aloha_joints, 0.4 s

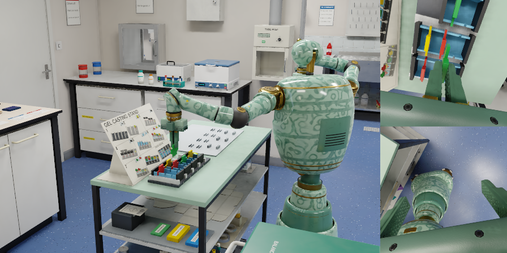R joints 119 51 -89 115 -113 124 -156, 409 -216 237, 0 0 -100, 0 -100 0, 110. L joints 109 129 -78 72 130 -139 -53, 11 752 152, 1 -2 -100, -73 -69 0, 7. Torso joints 328. Base. Camera -1635 1361 741, 89 -37 -28, -38 -92 0
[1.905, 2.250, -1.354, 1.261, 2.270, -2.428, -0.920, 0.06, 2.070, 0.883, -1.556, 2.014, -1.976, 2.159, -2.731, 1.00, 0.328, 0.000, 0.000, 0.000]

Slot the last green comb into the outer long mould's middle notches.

[2.073, 2.150, -1.349, 0.917, 1.943, -2.351, -1.266, 0.00, 2.079, 0.883, -1.563, 2.015, -1.970, 2.156, -2.730, 1.00, 0.327, 0.000, 0.000, 0.000]
